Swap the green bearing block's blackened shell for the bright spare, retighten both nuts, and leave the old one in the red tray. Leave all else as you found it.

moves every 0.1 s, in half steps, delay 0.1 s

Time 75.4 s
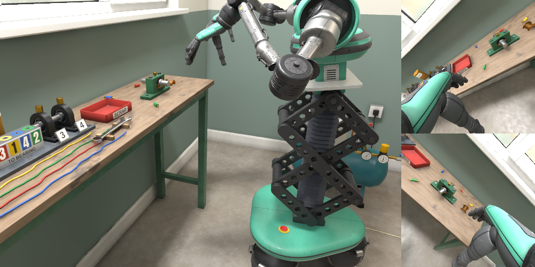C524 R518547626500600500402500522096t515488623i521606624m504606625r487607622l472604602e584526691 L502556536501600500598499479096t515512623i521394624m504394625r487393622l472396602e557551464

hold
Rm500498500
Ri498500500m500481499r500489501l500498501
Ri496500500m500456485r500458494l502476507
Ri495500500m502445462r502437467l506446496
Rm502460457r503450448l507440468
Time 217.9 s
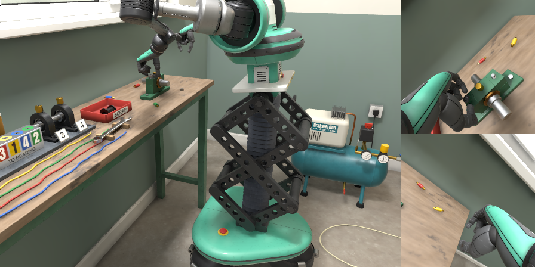C524 R478567672494600502407493536017t515524625i515569625m506544575r490540566l479539560e586523686 L443586597500600501584500446015t517475607i517432608m506456574r490459565l478461559e452509502

L510466506498494499500r500501501
L523460515498486499500
L549470535500474500500e498482565
L572488552500460500500e499490605
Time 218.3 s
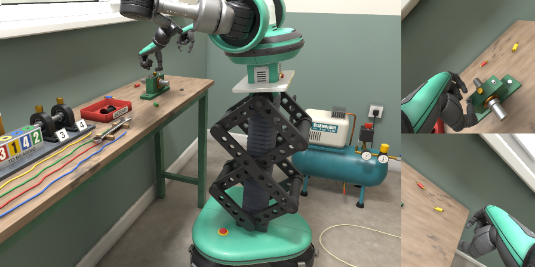C524 R478567672494600502407493536017t515524625i515569625m506544575r490540566l479539560e586523686 L446579599500600500588500452015t517475607i517432608m506456574r490460566l479461560e452506504

L585500561500452500500e508500633
L588500563500450500500e520508637
L586508560498454499500e530518631
L576520552498460499500
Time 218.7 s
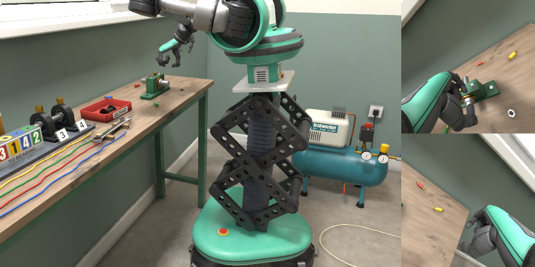C524 R478567673494600502407493536017t515524625i515569625m506544575r490540566l479539560e586522686 L464579612500600500599500485015t517475607i517432608m506456574r490460566l479461560e453506529

L554544539500474500500
L534566526500488500500e517572548
L522580517e510602524
L518582512e510610510
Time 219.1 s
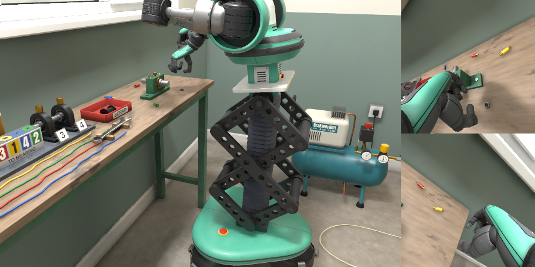C524 R478567672494600502407493536017t515524625i515569625m506544575r490540566l479539560e586523686 L475589620500600500600500501015t517475607i517432608m506456574r490460566l479461560e459515548

L513566510502500501500e511588504
L510544506e511562501
L505520503e507530499
Le503510499
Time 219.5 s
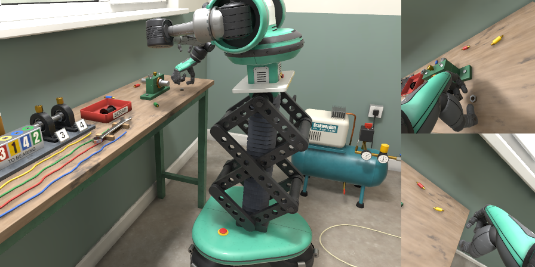C524 R478567672494600502407493536017t515524625i515569625m506544575r490540566l479539560e586523686 L478602621500600500600500501015t517475607i517432608m506456574r490460566l479461560e461534549

hold
hold
L496506500500498500500
L491516500500496500500e503522495
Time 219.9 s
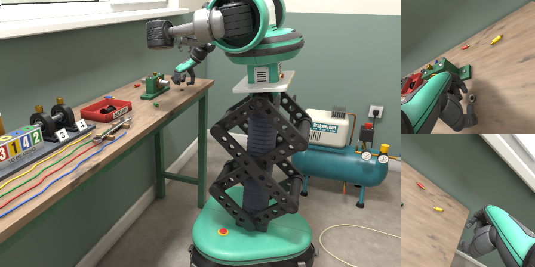C524 R478567672494600502407493536017t515524625i515569625m506544575r490540566l479539560e586523686 L477602621500600500600500501015t517475607i517432608m506456574r490460566l479461560e461535549

L492524498500494500500e508540491
L492528498500494500500e509544489
L496524500e508534493
L498518499e506526494
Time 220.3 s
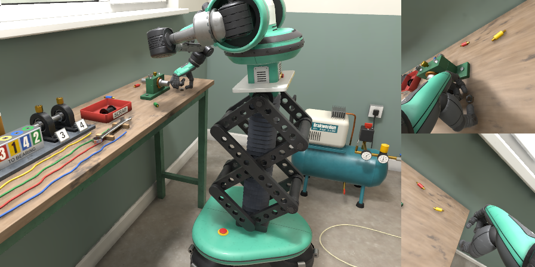C524 R478567672494600502407493536017t515524625i515569625m506544575r490540566l479539560e586523686 L476607621500600500600500505015t517475607i517432608m506456574r490460566l479461560e463542548

hold
hold
hold
Lt500495500i500504501
L500500500e503512495
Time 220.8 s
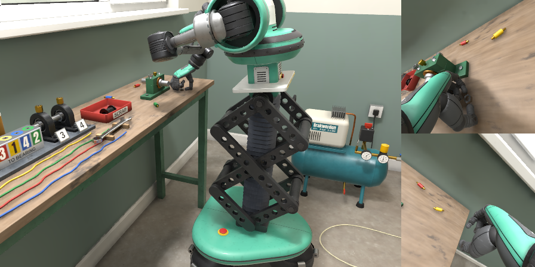C524 R478567672494600502407493536017t515524625i515569625m506544575r490540566l479539560e586523686 L476608621500600500600500505015t517474607i517432607m506456574r490460566l479461560e463545547

Li500505501
Lt500498500i501505500
Li501505500
Lt500498500i501505500
